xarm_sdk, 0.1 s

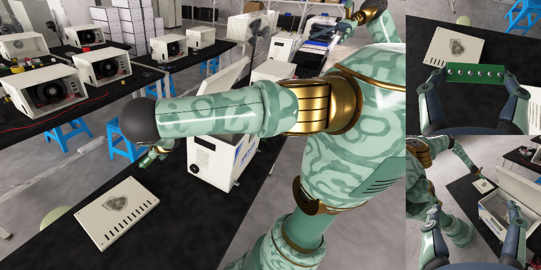R 327 -108 675, -17 88 -45, 98 17 -3, 83, tips 0 -50 96, 0 49 97. L 302 477 284, 38 49 -78, 79 -62 0, 66, tips 0 42 97, 0 -35 97. Camera -250 397 803, 78 -17 -61, -20 -98 3
right.set_servo_cartesian([327.0, -107.6, 675.1, -175.8, -63.1, 96.1])
right.set_gripper_position(850)
right.move_thumb(0.0, -49.5, 96.5)
right.move_index(0.0, 49.0, 96.9)
left.set_servo_cartesian([302.0, 477.1, 284.4, 179.9, -38.4, 52.0])
left.set_gripper_position(678)
left.move_thumb(0.0, 41.8, 96.6)
left.move_index(0.0, -35.5, 96.7)

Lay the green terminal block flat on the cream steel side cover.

right.set_servo_cartesian([327.1, -107.5, 675.1, -175.9, -63.1, 96.3])
left.set_servo_cartesian([296.7, 521.6, 262.3, 179.9, -38.3, 52.5])
left.set_gripper_position(527)
left.move_thumb(0.0, 19.2, 97.4)
left.move_index(0.0, -1.4, 89.7)
